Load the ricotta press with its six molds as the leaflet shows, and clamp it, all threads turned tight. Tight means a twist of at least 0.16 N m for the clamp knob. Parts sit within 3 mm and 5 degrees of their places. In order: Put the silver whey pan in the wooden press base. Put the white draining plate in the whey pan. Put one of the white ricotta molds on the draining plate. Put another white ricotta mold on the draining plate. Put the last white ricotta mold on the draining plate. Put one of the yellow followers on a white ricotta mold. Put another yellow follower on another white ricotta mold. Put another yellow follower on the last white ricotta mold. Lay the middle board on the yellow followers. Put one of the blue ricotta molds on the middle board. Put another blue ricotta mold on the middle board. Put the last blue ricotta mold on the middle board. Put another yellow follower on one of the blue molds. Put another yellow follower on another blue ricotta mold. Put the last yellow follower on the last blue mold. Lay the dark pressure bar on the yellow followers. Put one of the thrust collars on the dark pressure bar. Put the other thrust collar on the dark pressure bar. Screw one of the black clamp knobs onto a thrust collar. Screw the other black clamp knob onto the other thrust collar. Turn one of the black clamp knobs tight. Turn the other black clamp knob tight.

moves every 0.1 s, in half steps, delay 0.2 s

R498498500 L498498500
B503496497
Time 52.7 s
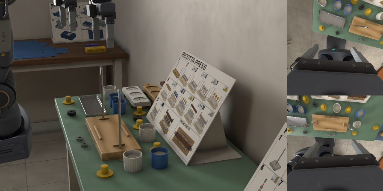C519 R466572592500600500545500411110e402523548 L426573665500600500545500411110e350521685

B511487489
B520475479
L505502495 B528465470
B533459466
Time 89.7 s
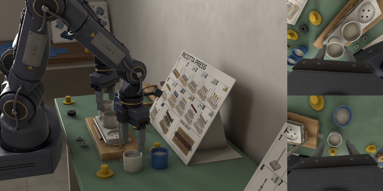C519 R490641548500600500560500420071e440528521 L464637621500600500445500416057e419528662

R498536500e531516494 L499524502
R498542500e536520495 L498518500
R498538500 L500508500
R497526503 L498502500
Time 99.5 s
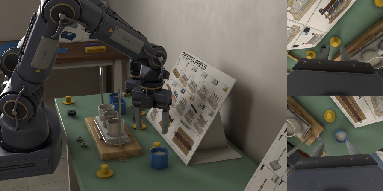C519 R504632557500600500592500461074e448532522 L494645628500600500445500416035e438542661

L496530501
L498516500
hold
hold
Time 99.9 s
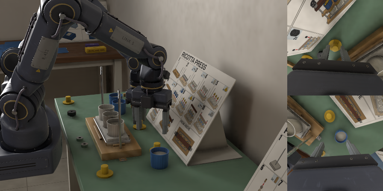C519 R504632557500600500592500461074e448532522 L494655628500600500445500416035e442546660

L498498500500500498475
hold
hold
hold
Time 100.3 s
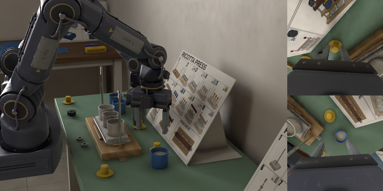C519 R504632557500600500592500461074e448532522 L494656628500600500445500416035e442546660

hold
hold
hold
hold
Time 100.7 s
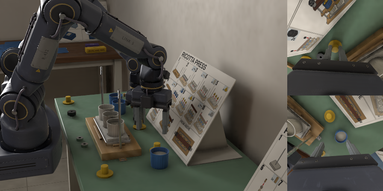C519 R504632557500600500592500461074e448532522 L494656628501600500445500416021e442546660

L498484500
L500464498
L502440491
L501424481
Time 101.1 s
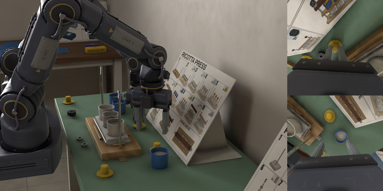C519 R505632557500600500592500461074e448532522 L494653628501600500446500416021e442545660

L495414466
L486414454
L470424446
L454436444
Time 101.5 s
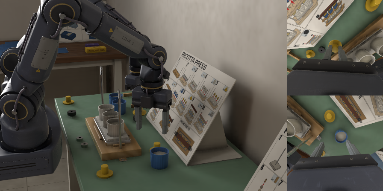C519 R504632557500600500592500461074e448532522 L494637623501600500445500416021e436539659

L441456447
L434476453
L430498460
L430512468
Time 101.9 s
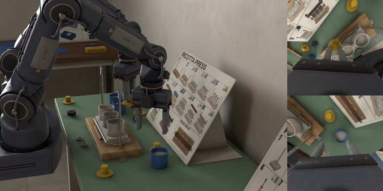C519 R504632557500600500592500461074e448532522 L483625611501600500445501416021e428533655

L443518478
L459516486
L480508495
hold
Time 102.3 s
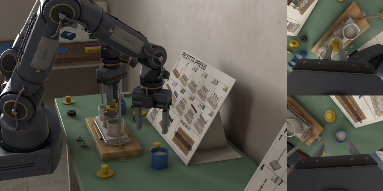C519 R504632557500600500592500461074e448532522 L471628604501600500445501416021e423529653

hold
hold
L498508500
L498520500
L499526502
